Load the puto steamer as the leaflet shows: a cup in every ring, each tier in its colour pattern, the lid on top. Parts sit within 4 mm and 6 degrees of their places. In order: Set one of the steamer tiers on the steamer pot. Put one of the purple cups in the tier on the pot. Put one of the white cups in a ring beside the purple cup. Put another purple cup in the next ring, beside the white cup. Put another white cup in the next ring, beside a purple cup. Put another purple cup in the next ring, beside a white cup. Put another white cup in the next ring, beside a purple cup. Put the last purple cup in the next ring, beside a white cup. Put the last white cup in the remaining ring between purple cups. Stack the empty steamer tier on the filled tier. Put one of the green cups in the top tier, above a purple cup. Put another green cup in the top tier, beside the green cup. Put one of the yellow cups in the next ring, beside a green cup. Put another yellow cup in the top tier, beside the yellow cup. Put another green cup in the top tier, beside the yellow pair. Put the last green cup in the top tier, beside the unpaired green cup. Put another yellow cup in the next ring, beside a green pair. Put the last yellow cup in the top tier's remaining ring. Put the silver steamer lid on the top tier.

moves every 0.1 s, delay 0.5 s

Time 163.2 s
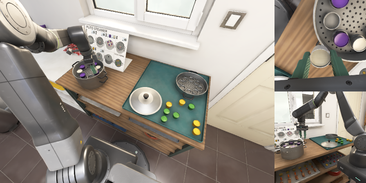C554 R427624387500600500471500596038e432520306

hold
hold
hold
hold
R501499499
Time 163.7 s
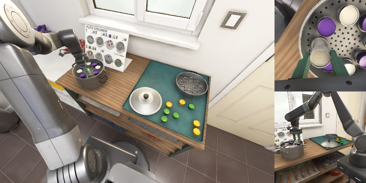C554 R413631390501600500469501595038e425525312

R502499498
hold
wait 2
R500512499
R500525499500499501500
R500527499
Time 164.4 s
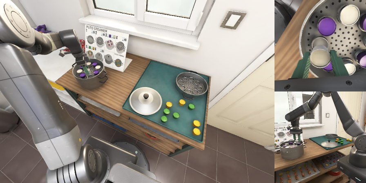C554 R414631390500600500469500595038e425525311

R500521499501500500500
R500513498
R500505498500500500511
hold
hold
hold
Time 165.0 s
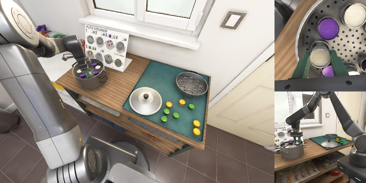C554 R414639390500600499468500595038e424527315

hold
hold
hold
hold
R501487499
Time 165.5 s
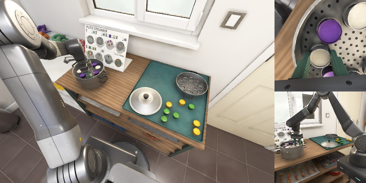C554 R414643390500600500468500595038e423529316

R502473499
R506459499
R512453499500502500481
R524456498500505500500
R536466498500509500500
R544480498500513500500
